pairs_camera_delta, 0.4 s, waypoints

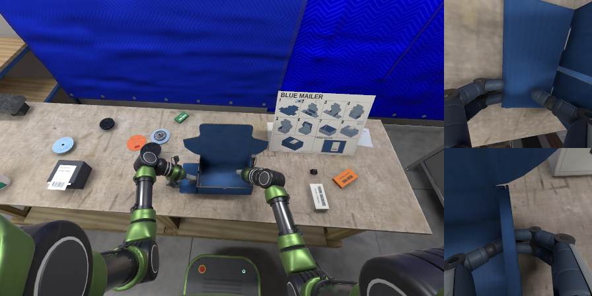R 139 108 973, 14 -2 99, 99 2 -14, 4, tips 0 -19 128, 12 2 128, -12 2 128. L -168 167 944, 22 53 82, 97 -10 -20, 39, tips 0 28 129, 12 -28 131, -12 -28 130. Base. Head 3 57. Camera 1792, 0 -54 -84

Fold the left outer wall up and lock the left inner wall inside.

R: position x=+1 y=+8 z=+10 rotation rx=+2.6 ry=+1.1 rz=-0.4 grip=-4 thumb thumb_x=+0 thumb_y=+15 thumb_z=-9 index index_x=+0 index_y=-7 index_z=-5 middle middle_x=+0 middle_y=-8 middle_z=-5 | L: position x=+4 y=-8 z=-12 rotation rx=+1.3 ry=+6.2 rz=-4.0 grip=+2 thumb thumb_x=+0 thumb_y=+3 thumb_z=+1 index index_x=+0 index_y=+1 index_z=+0 middle middle_x=+0 middle_y=+0 middle_z=+0 | base forward=+0 left=+0 turn_left=+0.0
